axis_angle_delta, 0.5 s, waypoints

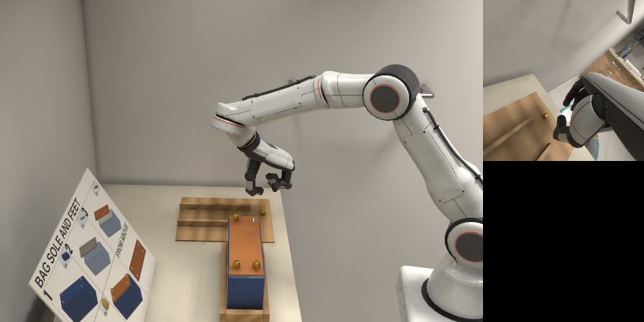R 540 -306 81, 0 0 -100, -82 -57 0, 14, tips 24 42 155, 25 91 156, 9 62 105, -14 57 94, -31 55 85. Base. Camera 432 1058 862, 12 -89 -45, -99 -16 4

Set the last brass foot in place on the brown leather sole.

position: 0.3 -0.8 -5.9; rotation: -0.88 -0.45 0.11 0.6; gripper: 1.3; thumb: 0.0 0.0 0.0; index: 0.0 0.0 0.0; middle: 0.0 0.0 0.0; ring: 0.0 0.0 -0.1; little: 0.1 0.1 -0.1
base: 0.0 0.0 0.0
